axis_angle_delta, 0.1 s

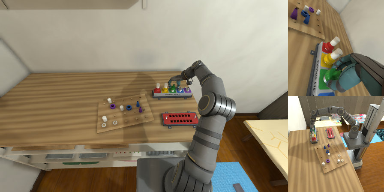R 594 -70 77, 0 0 -100, 57 82 0, 26, tips 12 20 104, 21 58 105, 5 59 105. Base. Camera 21 156 583, 70 -2 -72, -3 -100 0

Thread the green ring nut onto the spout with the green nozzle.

position: 0.2 -0.1 0.0; rotation: 0.05 0.85 -0.53 0.1; gripper: 1.1; thumb: 0.3 2.4 -0.8; index: -0.2 -1.2 -0.3; middle: -0.1 -1.2 -0.4
base: 0.0 0.0 0.0
